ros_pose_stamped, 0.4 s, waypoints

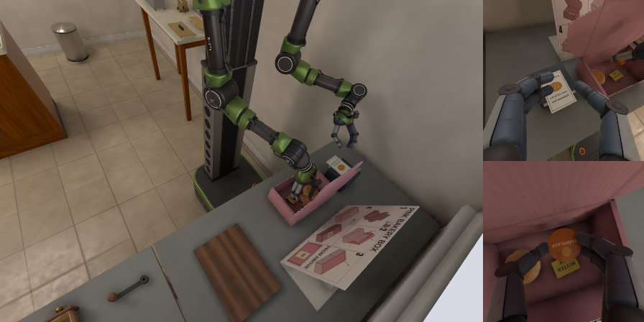R 551 -50 79, 48 -17 -86, -19 -98 9, 42, tips 0 -30 145, 12 27 146, -12 31 147. L 481 232 191, 74 -36 -57, -44 -90 0, 30, tips 0 24 145, 12 -23 146, -12 -23 146. Base. Camera 698 -589 887, -43 42 -80, 57 81 11
right_pose: {position: {x: 0.5514, y: -0.0496, z: 0.0794}, orientation: {x: 0.962, y: -0.080, z: 0.253, w: 0.070}}
right_gripper: {position: 0.0417}
right_thumb: {thumb_x: 0.0000, thumb_y: -0.0300, thumb_z: 0.1453}
right_index: {index_x: 0.0115, index_y: 0.0269, index_z: 0.1459}
right_middle: {middle_x: -0.0115, middle_y: 0.0309, middle_z: 0.1469}
left_pose: {position: {x: 0.4805, y: 0.2324, z: 0.1908}, orientation: {x: 0.864, y: -0.201, z: 0.450, w: 0.104}}
left_gripper: {position: 0.0299}
left_thumb: {thumb_x: 0.0000, thumb_y: 0.0242, thumb_z: 0.1451}
left_index: {index_x: 0.0115, index_y: -0.0228, index_z: 0.1462}
left_middle: {middle_x: -0.0115, middle_y: -0.0228, middle_z: 0.1462}
base: {forward: 0.0000, left: 0.0000, turn_left: 0.000}

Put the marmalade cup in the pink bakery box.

right_pose: {position: {x: 0.5644, y: -0.0421, z: 0.0227}, orientation: {x: 0.961, y: -0.076, z: 0.256, w: 0.066}}
right_gripper: {position: 0.0270}
right_thumb: {thumb_x: 0.0000, thumb_y: -0.0243, thumb_z: 0.1443}
right_index: {index_x: 0.0115, index_y: 0.0257, index_z: 0.1457}
right_middle: {middle_x: -0.0115, middle_y: 0.0236, middle_z: 0.1455}
left_pose: {position: {x: 0.4805, y: 0.2321, z: 0.1908}, orientation: {x: 0.864, y: -0.201, z: 0.450, w: 0.104}}
left_gripper: {position: 0.0305}
left_thumb: {thumb_x: 0.0000, thumb_y: 0.0245, thumb_z: 0.1452}
left_index: {index_x: 0.0115, index_y: -0.0231, index_z: 0.1461}
left_middle: {middle_x: -0.0115, middle_y: -0.0231, middle_z: 0.1461}
